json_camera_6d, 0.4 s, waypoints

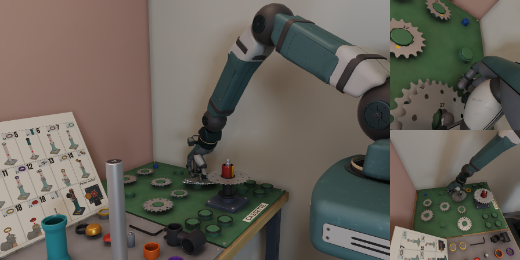R 8 174 1114, 5 100 4, -46 -1 89, 30, tips 16 16 108, 16 79 108, 6 44 75. Base. Camera 405, -1 -98 -20
{"arm": {"position": [0.008, 0.174, 1.114], "rotation": [-0.887, 0.068, -0.457, -0.459, -0.012, 0.888], "gripper": 0.030, "thumb": [0.016, 0.016, 0.108], "index": [0.016, 0.079, 0.108], "middle": [0.006, 0.044, 0.075]}, "base": [0.000, 0.000, 0.000]}

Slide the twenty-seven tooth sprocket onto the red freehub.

{"arm": {"position": [0.007, 0.181, 1.116], "rotation": [-0.887, 0.068, -0.457, -0.459, -0.014, 0.888], "gripper": 0.030, "thumb": [0.016, 0.015, 0.108], "index": [0.016, 0.079, 0.107], "middle": [0.006, 0.044, 0.074]}, "base": [0.000, 0.000, 0.000]}
